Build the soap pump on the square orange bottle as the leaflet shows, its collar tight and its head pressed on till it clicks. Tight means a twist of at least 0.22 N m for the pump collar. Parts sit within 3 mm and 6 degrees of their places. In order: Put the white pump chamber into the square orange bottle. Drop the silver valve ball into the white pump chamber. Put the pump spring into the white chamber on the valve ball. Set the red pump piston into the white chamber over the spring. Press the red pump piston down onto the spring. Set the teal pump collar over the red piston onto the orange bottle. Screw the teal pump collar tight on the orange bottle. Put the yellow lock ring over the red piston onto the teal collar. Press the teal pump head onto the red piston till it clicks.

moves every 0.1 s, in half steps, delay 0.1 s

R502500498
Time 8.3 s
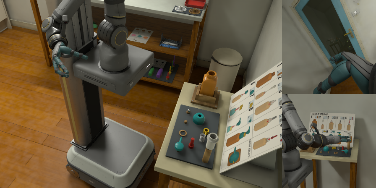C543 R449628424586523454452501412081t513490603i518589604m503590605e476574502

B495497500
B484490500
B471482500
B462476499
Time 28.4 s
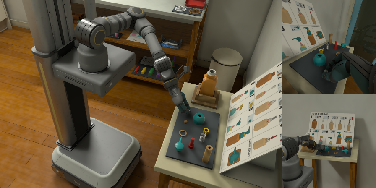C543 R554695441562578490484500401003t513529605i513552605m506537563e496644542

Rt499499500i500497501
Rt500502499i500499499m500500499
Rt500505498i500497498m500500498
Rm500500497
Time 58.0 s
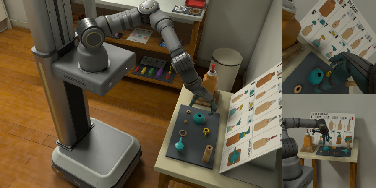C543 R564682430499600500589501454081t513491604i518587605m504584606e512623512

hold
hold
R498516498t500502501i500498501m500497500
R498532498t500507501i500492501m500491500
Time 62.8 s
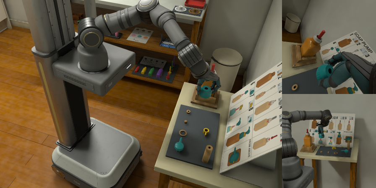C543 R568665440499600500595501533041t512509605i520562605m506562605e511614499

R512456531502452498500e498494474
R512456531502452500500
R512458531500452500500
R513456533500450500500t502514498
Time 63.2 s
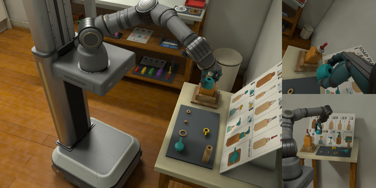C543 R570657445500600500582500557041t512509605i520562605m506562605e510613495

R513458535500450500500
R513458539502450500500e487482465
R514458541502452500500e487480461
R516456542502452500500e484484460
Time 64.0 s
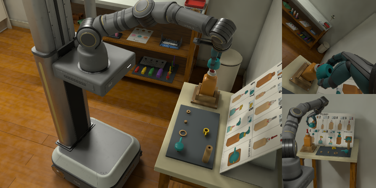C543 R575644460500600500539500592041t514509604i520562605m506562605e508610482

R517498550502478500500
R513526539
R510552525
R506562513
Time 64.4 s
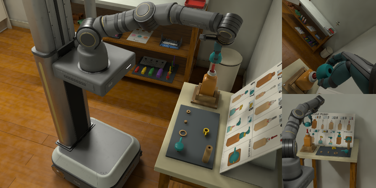C543 R578647467500600500530500595041t513508605i520562605m506562605e509612483

R503558506
R500538500
R498520498
hold
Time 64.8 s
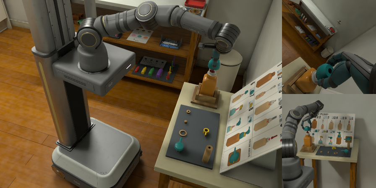C543 R578654468500600501530500595041t513508605i520562605m506562605e510614486

hold
hold
R500500498498500500500
R498502498498500498500
R498504498495500497500t499514499
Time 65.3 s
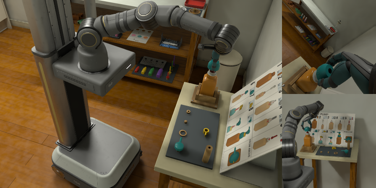C543 R578655467500600500530500595041t513508605i520562605m506562605e510613487

R498504498495500497500
R498506498
R500510498498500498500
R500518498
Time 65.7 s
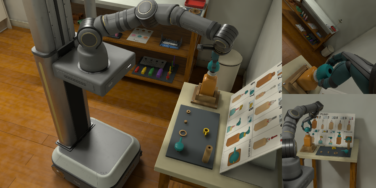C543 R578656467501600498530502595041t512508605i520561605m506562605e510613489

R500524498
R498528498e506512511
R498530498
R498530498t502515499
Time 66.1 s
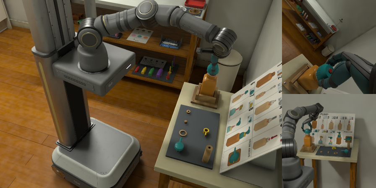C543 R578660467502600497530502595041t512508605i520561605m506562605e511614490

R500526498
R500516500
R500510498500506500500t501516498
R502504498500542500500t501515498
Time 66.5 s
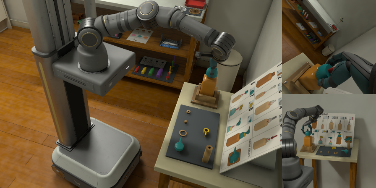C543 R578664467502600498531502595041t513508605i520561605m506562605e511615491

R502502498498582500500e480458577
R501502496498614500500t501517498i499492499m500492498
R501500494498628500500t501519497i499491498m500491497e463458612
R501500492500634500500t501520497
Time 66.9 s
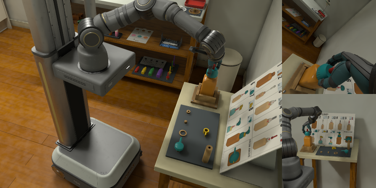C543 R579664467500600496575502567041t512509604i520562605m506562605e507608505

R499502492500634500500e461490612
R499502492500634500500e463510610
R497502492500634500500e470534605
R497502492498634500500e479558596
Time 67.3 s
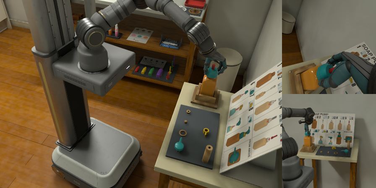C543 R579664466497600498600503497040t512509604i520562605m506562605e501608522

R497502492498634500500e489580582
R499502494498634500500e502596560
R497502494498634500500
R497502496498634500500t503519497i499490498e527598504
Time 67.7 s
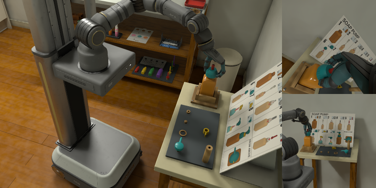C543 R578664466496600501571503429040t512509604i520562605m506562605e501621533

R495502495498636500500
R495502497498636500500
R494502497498636500500
R494502497498630500500e557514387
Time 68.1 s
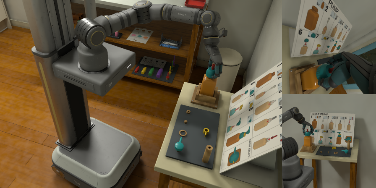C543 R578664466498600503503503400040t513509604i521562605m506562605e507631526

R494502497498624500500
R494500497500594500500
R494500497500556500500
hold
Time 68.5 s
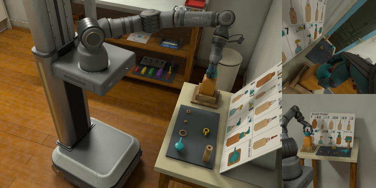C543 R577664466499600502448502415040t513509604i521561605m506561605e514631507

hold
hold
hold
R500500498502498502500t501513499i499494499m499494499
R498500498502496502500t500503500i500499500m500499500
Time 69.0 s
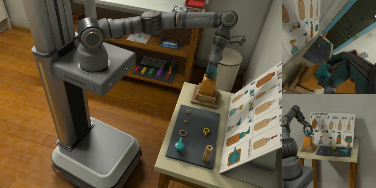C543 R577664466499600503445502416040t513509604i521561605m506561605e514631506

Rt500499500i500501500m500501500
Rt500499500i500502500m500501500
R500500498500494500500t500499500i500502500m500502500
R502500498500482500500t500498500i500503500m500503500
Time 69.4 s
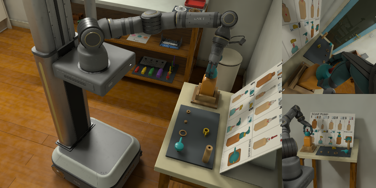C543 R577664466499600504447502415045t514506604i521563605m506563605e514631507

R504500497500446500500t500495500i500509500m500509500
R504498497500408500500t499496500e462514618
R502498498500380500500t499499500i499506500m500506500
R500496498498366498500t499502500e442492619
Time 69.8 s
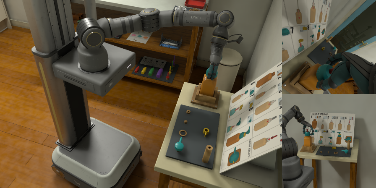C543 R578665466498600504477503403057t513502604i521571605m506571605e510632521

R500496498498362498500t500503500
R500496498498362498500t500503500e452444559
R500500500498364500500
R500500500498364500500e473402492
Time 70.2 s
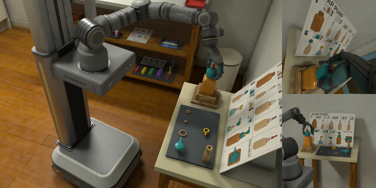C543 R578664466496600502552504414055t513505604i520572605m506572605e502624533

R500500500498362498500
R500500500498362498500e497406434
R500498502498362498500
R501498504500362498500e523454402
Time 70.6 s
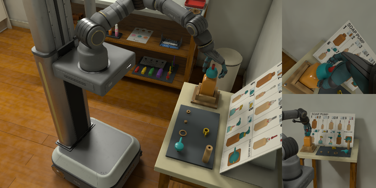C543 R578665466496600498597504475055t513505604i520572605m506572605e500608524

R500496502499360496500
R498496502502360498500
R496496501502360498500e543524385
R494496501502360500500
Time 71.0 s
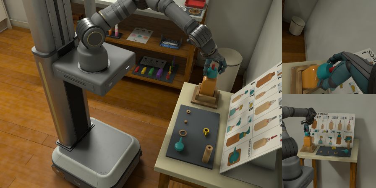C543 R579665467499600496586503550055t513505604i520572605m506572605e506606507

R494498499500360500500
R492500497500368500500
R491502495502406500500
hold
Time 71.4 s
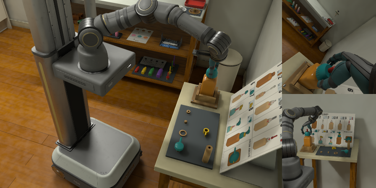C543 R578664467502600496527503596055t513505604i520572605m506572605e511616488

R496500499502482500500
hold
hold
hold
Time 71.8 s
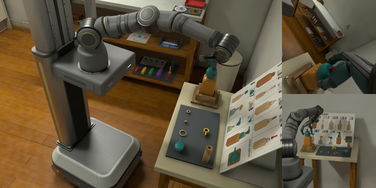C543 R578665467503600497513502599055t513505604i520572605m506572605e511617486

R500498498500496502500t500505500i500495500m500495500
R500498498500494502500
R500500498500494502500t500505500i500495500m500495500
R500500498t500505500i500495500m500495500
Ri500495500m500495500
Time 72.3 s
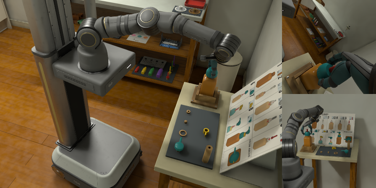C543 R578665467502600497510502599045t513510605i520567605m506567605e512619484

Rt500499500i500495500m499500500
Rt500504500i500499500m500499500
Rt500512499i500497500m500496499
R500500498500504500500t501519497i499493499m500492498
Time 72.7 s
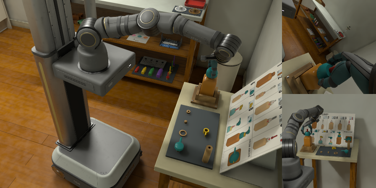C543 R578665467502600498510502599042t513511605i520565606m506566605e512619484

R500500498500514500500t501518497m500491498
R502500498500548500500t501519497i499489498m500489498e494466555
R502500498500586500500t501518497
R500500498500616500500e475434612
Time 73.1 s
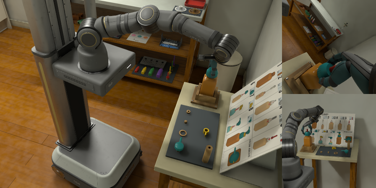C543 R578665467501600497531502595040t513512605i521564605m506565605e511615490

R498500498500628500500
R497500496500632500500e460450617
R497500496500634500500
R497500494500634500500e457486613
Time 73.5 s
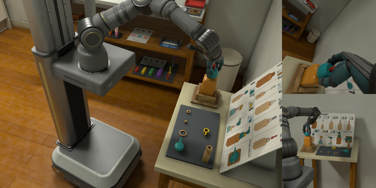C543 R578665467499600497587502549040t512512605i521564605m506565605e505605509

R497500494500634500500t503519496
R497500494498634500500e468534607
R497500494498634500500
R499500496498634500500e492586586
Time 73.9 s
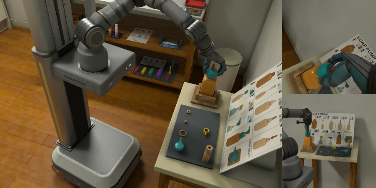C543 R578665466496600499597503476040t513512604i521564605m506565605e499608526

R499500496498634500500
R499500496498634500500
R498500498498634498500e533602504
R497502496498636498500
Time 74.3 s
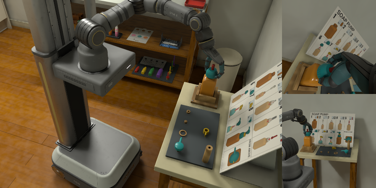C543 R578665466496600501554503416040t514512604i521564605m506565605e501624534

R495502497498636498500
R495502497500636500500
R495500497500628500500
R495500497498594500500
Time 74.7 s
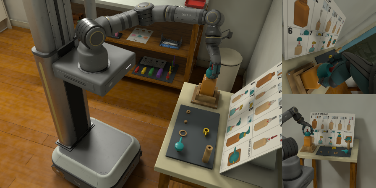C543 R578665466498600503482503402040t514512604i521564605m506565605e510631522

hold
hold
hold
hold
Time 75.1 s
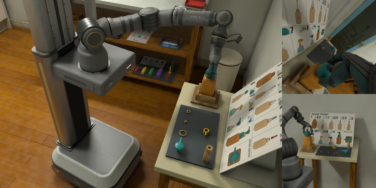C543 R577665466499600502460502408040t514512604i521564605m506564605e512631514

hold
R498500498502498500500t501510499i499495499m500495499
Rt500499500i500499500m500499500
R498500498502496500500i500501500m500501500
R500500498t500499500i500502500m500502500
